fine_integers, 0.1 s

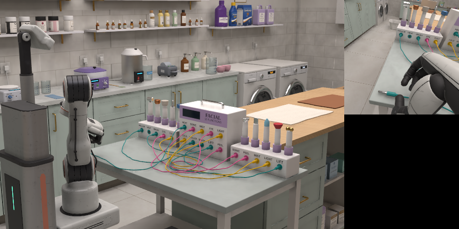R 355 353 60, 9 41 -91, 98 -17 2, 13, tips 25 42 155, 25 91 157, 9 62 105, -14 57 93, -30 55 85. Base. Camera -1011 -1597 746, 69 69 -22, 70 -71 0
35493,35322,5953,-21674,-18280,-4905,1309,2451,4218,15459,2485,9126,15653,862,6187,10495,-1390,5742,9340,-2996,5544,8457,0,0,0

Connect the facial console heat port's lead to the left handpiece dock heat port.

34819,36770,4029,-21206,-18521,-4801,1307,2448,4253,15497,2481,9093,15640,828,6220,10524,-1401,5745,9361,-3003,5530,8376,7,6,1
